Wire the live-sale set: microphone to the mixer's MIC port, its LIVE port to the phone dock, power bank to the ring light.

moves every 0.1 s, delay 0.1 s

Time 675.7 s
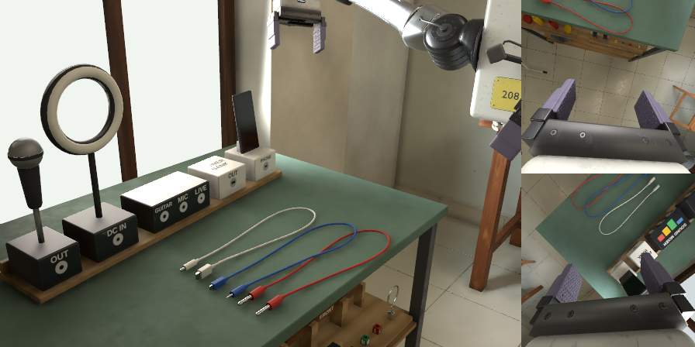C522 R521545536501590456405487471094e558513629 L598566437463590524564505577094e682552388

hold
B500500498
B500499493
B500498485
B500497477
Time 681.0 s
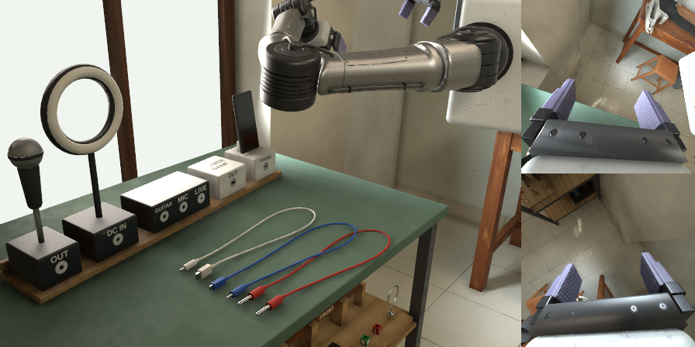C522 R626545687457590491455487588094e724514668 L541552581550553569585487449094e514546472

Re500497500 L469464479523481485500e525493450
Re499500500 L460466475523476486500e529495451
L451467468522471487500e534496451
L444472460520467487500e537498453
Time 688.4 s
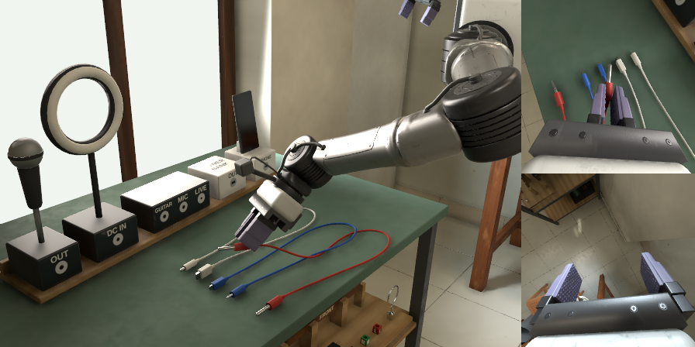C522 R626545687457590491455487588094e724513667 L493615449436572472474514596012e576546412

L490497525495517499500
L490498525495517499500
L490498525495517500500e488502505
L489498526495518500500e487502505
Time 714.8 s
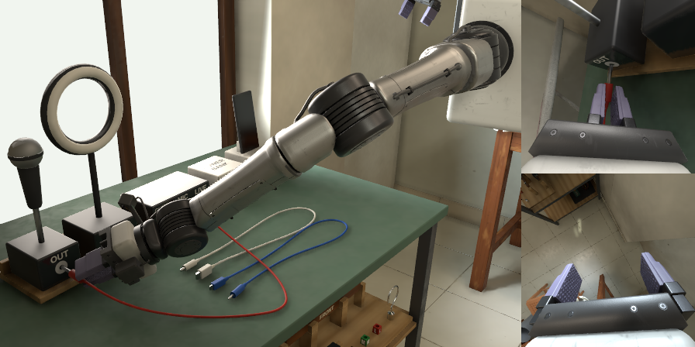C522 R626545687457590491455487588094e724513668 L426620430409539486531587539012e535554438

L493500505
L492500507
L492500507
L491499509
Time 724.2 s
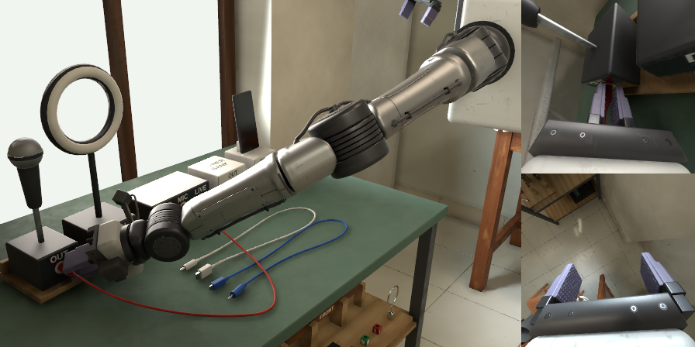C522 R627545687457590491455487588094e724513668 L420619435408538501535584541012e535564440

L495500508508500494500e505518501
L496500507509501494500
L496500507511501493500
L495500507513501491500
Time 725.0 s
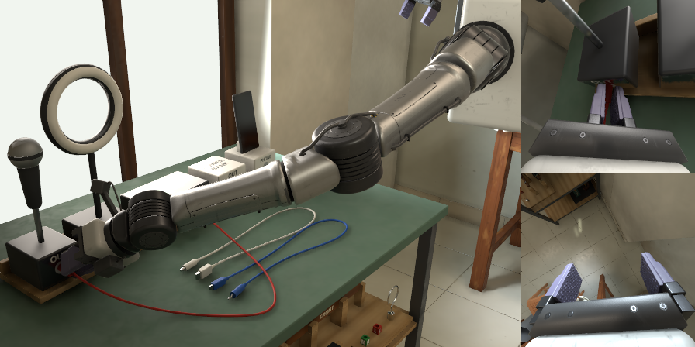C522 R627545687457590491455487588094e724513668 L420619435417554512549562561012e535571442

L496501508487501511500
L495500509487502510500
L495500511490503508500e495490502
L496500509492502507500e492486503
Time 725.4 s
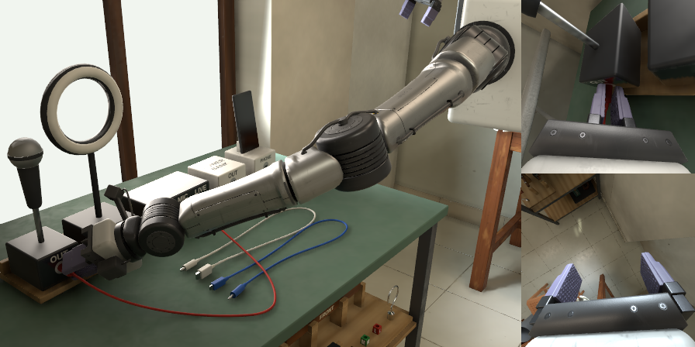C522 R627545687457590491455487588094e724513668 L420620435410543503539579547013e537569440

L496500509493501506500
L497500508494501505500
L498500505496501503500
L499499502
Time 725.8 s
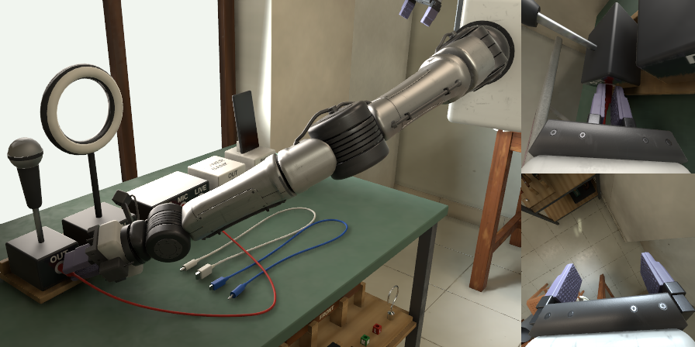C522 R627545687457590491455487588094e724513668 L420620435406535499532586539012e535564440

L500499501
L501499500500500500500
L501499500
hold
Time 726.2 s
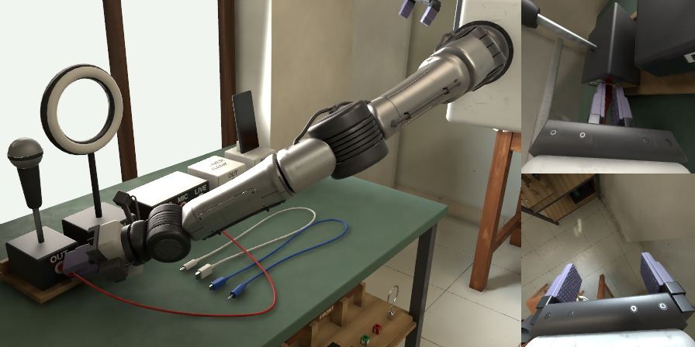C522 R626545687457590491455487588094e724513667 L420620435406535499532586538012e535564440

hold
L501500499500500500510
hold
hold
hold
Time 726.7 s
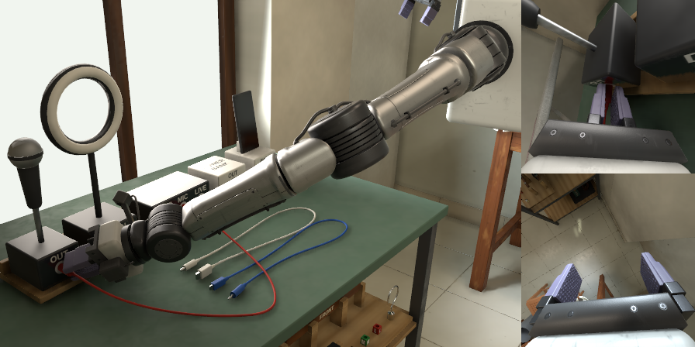C522 R626544687457590491455487588094e724513667 L420620435406535499532586539013e535564440

hold
hold
L501499501
L504497502
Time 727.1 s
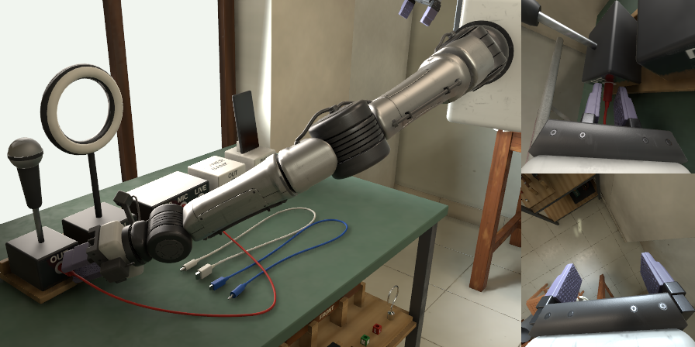C522 R626545687457590491455487588094e724513668 L421620435406535499532586538022e535564439

L510494503
L517488504
L522481504
L523472503
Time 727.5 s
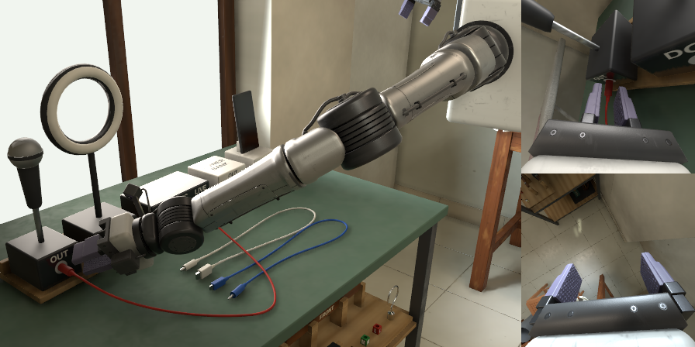C522 R626545687457590491455487588094e724513668 L426616436406535499532586538022e538558435

L521467503
L514472502
L508481501
L503490501
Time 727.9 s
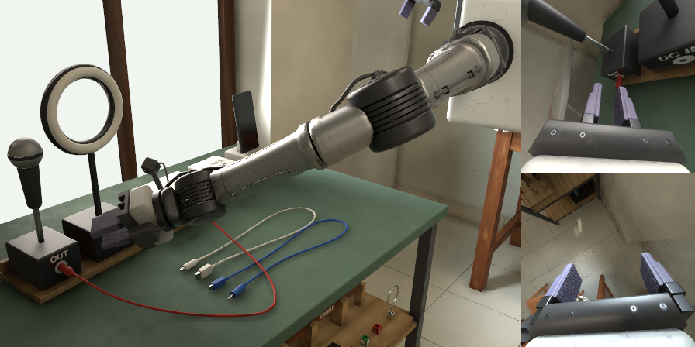C522 R626545687457590491455487588094e724513668 L434604437407536499532586538022e547548426

hold
hold
hold
B500500505
B499500516
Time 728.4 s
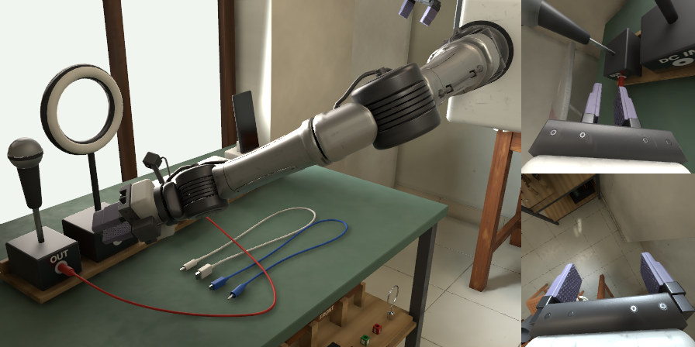C522 R626545687457590491455487588094e724513668 L434602437407535499532586538022e548547425

B498500531
B497501545
B497501556
B496501564
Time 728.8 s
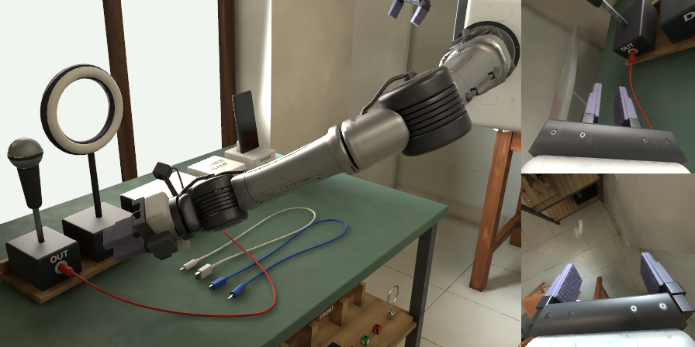C522 R615544685458590488447487584094e714513673 L445602420407535491529586541022e559547417

B496501570
B496501572
B496502571
B497502567
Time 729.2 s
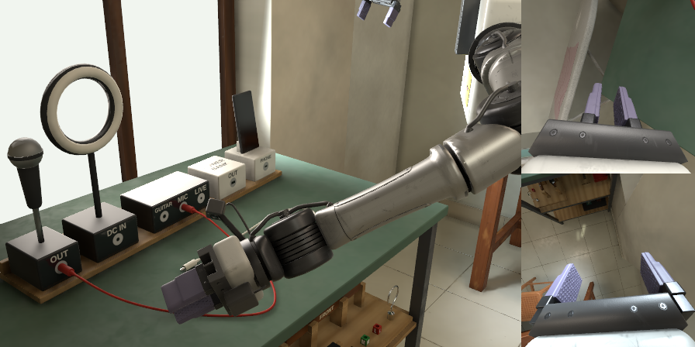C522 R588545675461590479431487571094e687513684 L476602380411535472520586546022e589547402

B497502559
B498502549
B498501537
B499500523
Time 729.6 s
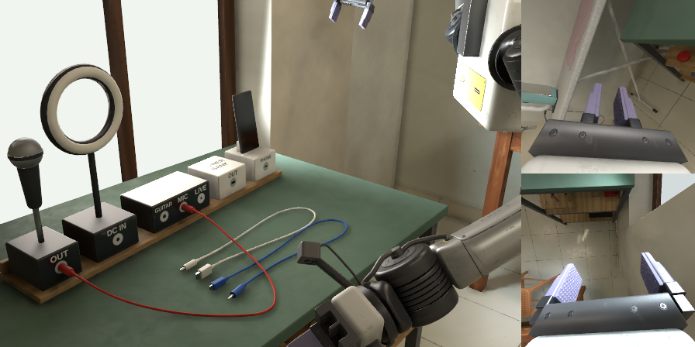C522 R567545661466590473419487558094e662513688 L510602351417535457511586549022e617547393

hold
hold
hold
hold
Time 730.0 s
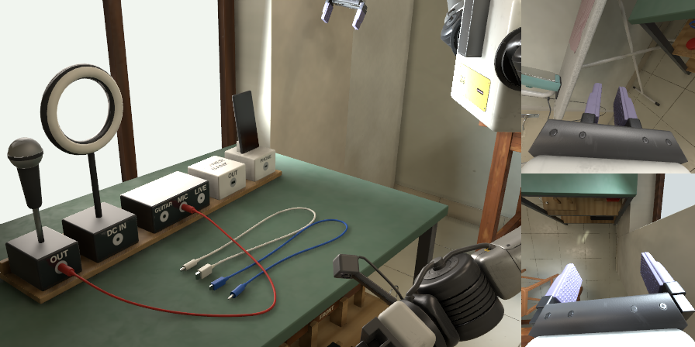C522 R562545658467590471417487554094e656513689 L518602346419535453509586549022e623547392

hold
hold
hold
L498500505502498501497
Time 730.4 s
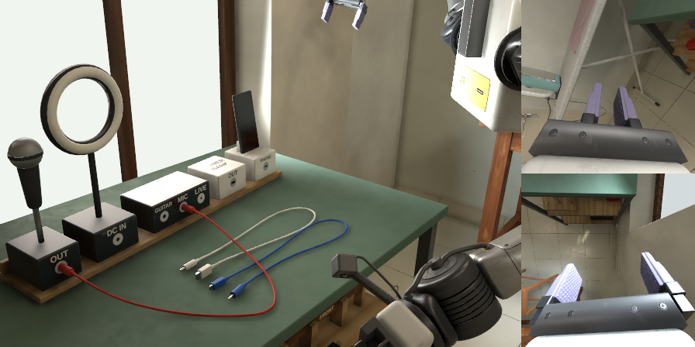C522 R562545658467590471417487554094e657513689 L518602346419535453509586549022e623547392

L497501512504496502500
L494503521507493502500
L492504528510489503500
L491504534512487503500
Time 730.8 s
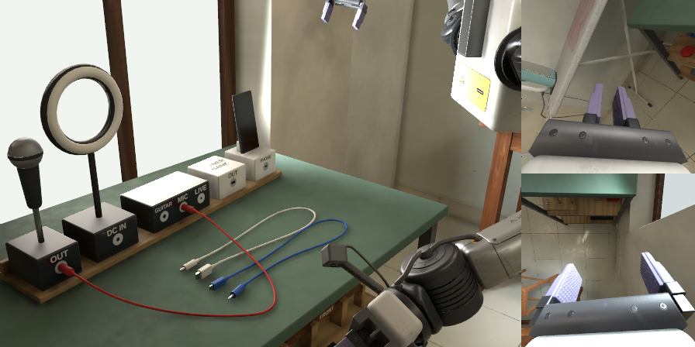C522 R562545658467590471417487554094e657513689 L516603352422537450502582557019e623547392

L490504536513487504500
L490504535512487504500
L491505534512487504500
L490504535512488504500
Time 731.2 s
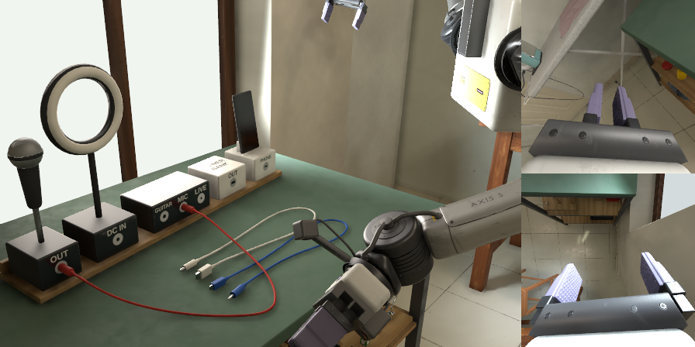C522 R562545658467590471417487554094e657513689 L512605368431543442485570570019e619549392

L490504536513487504500
L490505537513487504500
L490505536512487504500
L491505535512487504500
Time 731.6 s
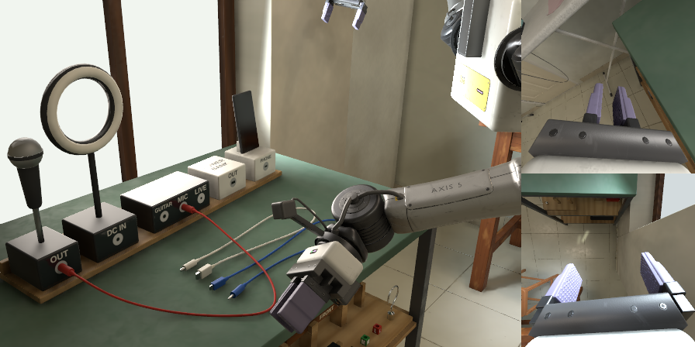C522 R562545658467590471417487554094e657513689 L508607384439550439467554577019e611553394

L491504535512487505500
L490504536512487504500
L490504537513487504500e475506510
L490504537513487504500e475506511
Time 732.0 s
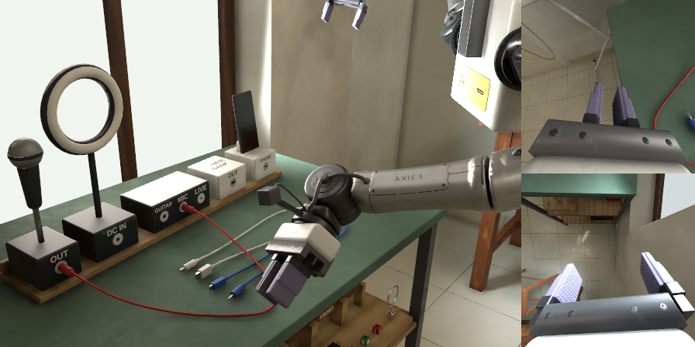C522 R562545658467590471417487554094e657513689 L504608399448558438449537577019e601558398

L490504536513486504500
L491505536512487504500
L491505536512487504500
L491507536512488504500
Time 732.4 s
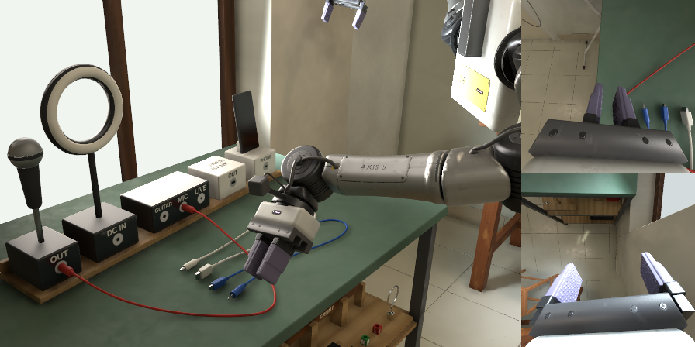C522 R562545658467590471417487554094e657513689 L500610415456567440432519571019e591561403

L490509535511488504500
L491512533510489503500
L492513530509491502500
L495511522506494502500
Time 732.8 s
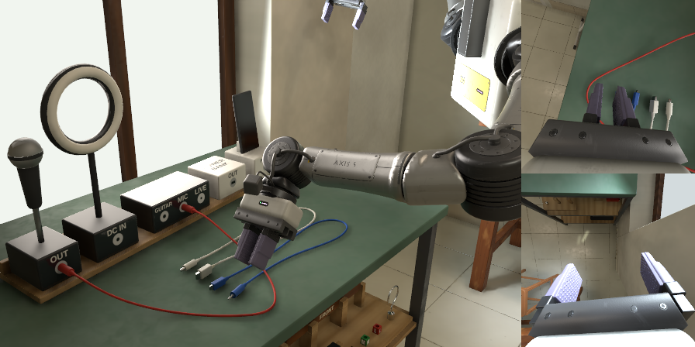C522 R562545658467590471417487554094e657513689 L496615430463575445420504559019e581567410

L496507514504496502500
L498503506
hold
hold
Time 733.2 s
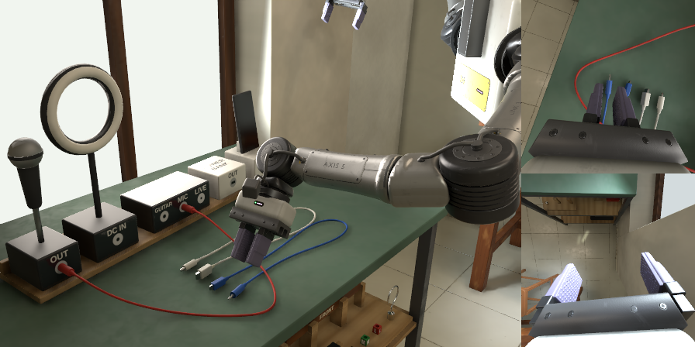C522 R562545658467590471417487554094e657513689 L494617435464577447417500555019e577570414

L498506499
L496512498500499499500
L494517497
L494519497501499500500
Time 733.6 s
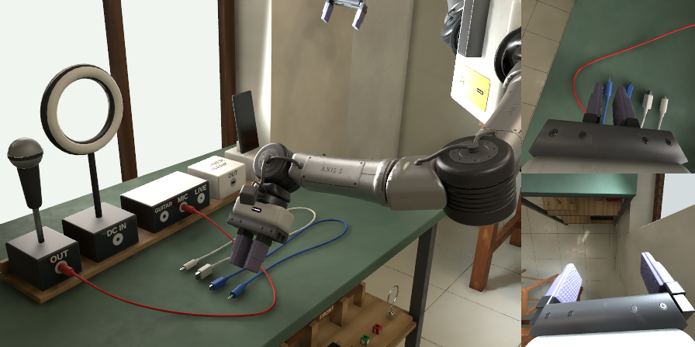C522 R562545658467590471417487554094e657513689 L493621435465577446416500555019e577571415

L496518497
L498514499
L500510500
L500506500
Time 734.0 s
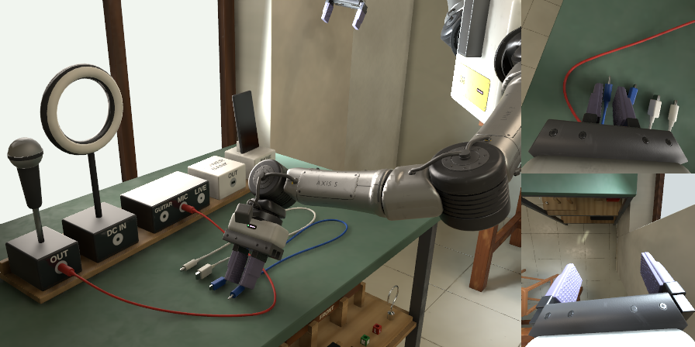C522 R562545658467590471417487554094e657513689 L492628434466577447416500554019e576574417

hold
hold
L500501499500499500480
hold
hold
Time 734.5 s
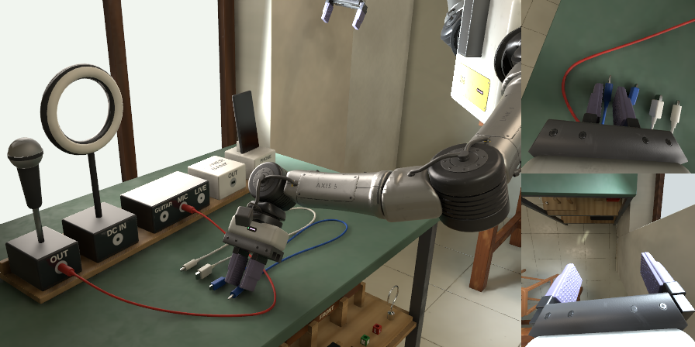C522 R562545658467590471417487554094e657513689 L492628434466577446415500553019e575574417

hold
hold
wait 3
L499497499
L498493498
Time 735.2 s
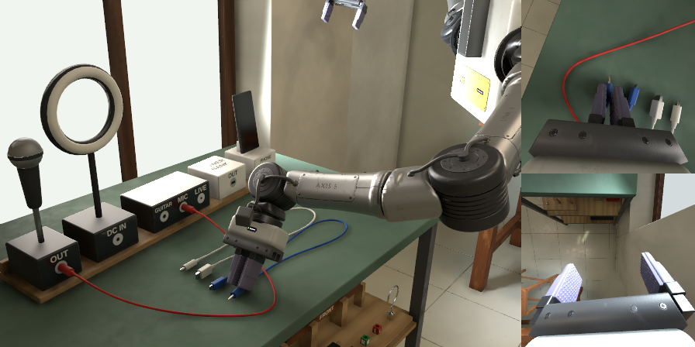C522 R562545658467590471417487554094e657513689 L492628434466577446415500553010e575574417

L494485493500501500500
L488480487499502500500
L481479485498505500500
L477481487498509500500
